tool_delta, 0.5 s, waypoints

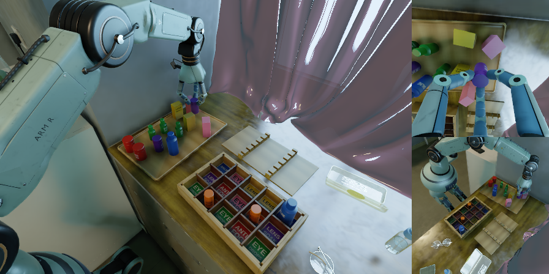R -57 470 713, 0 100 0, 94 0 34, 27, tips 0 -21 147, 19 11 146, -19 11 147. Base. Camera 573, -2 68 73, 100 3 0

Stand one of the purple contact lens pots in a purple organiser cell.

R436503459500500499485t500507497i493496496m508495496 B500500500
